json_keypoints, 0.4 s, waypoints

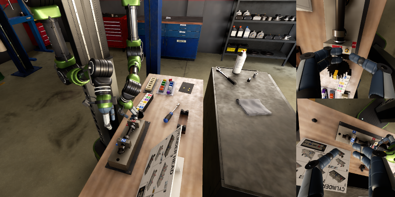R 448 -221 1109, 0 0 -100, -82 57 0, 35, tips 0 -27 146, 12 25 147, -12 25 147. L 334 -49 928, 13 6 -99, -85 -51 -14, 14, tips 0 16 129, 12 -15 131, -12 -15 131. Base. Camera 907 -402 1599, -59 52 -62, 68 73 -2
{"right": {"points": [447.8, -221.8, 1229.3, 470.1, -237.1, 1109.2, 425.4, -205.8, 1109.4], "thumb": [0.0, -26.6, 145.6], "index": [11.5, 25.1, 146.7], "middle": [-11.5, 25.0, 146.7]}, "left": {"points": [318.9, -56.8, 1046.8, 319.7, -57.9, 925.6, 348.6, -40.6, 930.4], "thumb": [0.0, 16.1, 129.2], "index": [11.5, -15.2, 130.9], "middle": [-11.5, -14.7, 130.6]}, "base": [0.0, 0.0, 0.000]}

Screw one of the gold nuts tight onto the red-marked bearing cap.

{"right": {"points": [447.4, -221.2, 1229.6, 469.9, -236.5, 1109.5, 425.0, -205.1, 1109.6], "thumb": [0.0, -27.1, 145.8], "index": [11.5, 25.2, 146.6], "middle": [-11.5, 25.1, 146.6]}, "left": {"points": [329.9, -52.1, 1043.2, 324.8, -68.2, 923.1, 334.9, -35.8, 923.2], "thumb": [0.0, 15.6, 129.5], "index": [11.5, -15.1, 131.1], "middle": [-11.5, -14.6, 130.1]}, "base": [0.0, -0.1, 0.000]}
